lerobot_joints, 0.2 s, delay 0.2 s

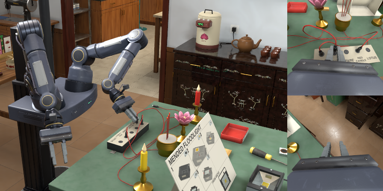R joints 28 21 -18 101 106 -6 70, 447 -606 957, 46 -48 -74, -73 -69 0, 28. L joints 2 66 34 122 29 -68 124, 489 -24 869, 79 -22 -57, -27 -96 0, 11. Torso joints 520. Base. Camera 1153 -1553 1722, -35 85 -40, 92 39 2
{"right_j1.pos": 28.0, "right_j2.pos": 21.4, "right_j3.pos": -18.5, "right_j4.pos": 101.4, "right_j5.pos": 105.7, "right_j6.pos": -6.3, "right_j7.pos": 70.1, "right_grip.pos": 26, "left_j1.pos": 2.4, "left_j2.pos": 66.3, "left_j3.pos": 34.3, "left_j4.pos": 122.2, "left_j5.pos": 29.2, "left_j6.pos": -67.8, "left_j7.pos": 123.8, "left_grip.pos": 10, "t1.pos": 520.4, "forward.pos": 0.0, "left.pos": 0.0, "turn_left.pos": 0.0}

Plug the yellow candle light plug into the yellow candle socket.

{"right_j1.pos": 28.0, "right_j2.pos": 21.4, "right_j3.pos": -18.5, "right_j4.pos": 101.4, "right_j5.pos": 105.7, "right_j6.pos": -6.3, "right_j7.pos": 70.2, "right_grip.pos": 26, "left_j1.pos": 2.8, "left_j2.pos": 70.0, "left_j3.pos": 32.4, "left_j4.pos": 121.0, "left_j5.pos": 25.5, "left_j6.pos": -69.0, "left_j7.pos": 125.2, "left_grip.pos": 0, "t1.pos": 520.4, "forward.pos": 0.2, "left.pos": -0.1, "turn_left.pos": 0.0}
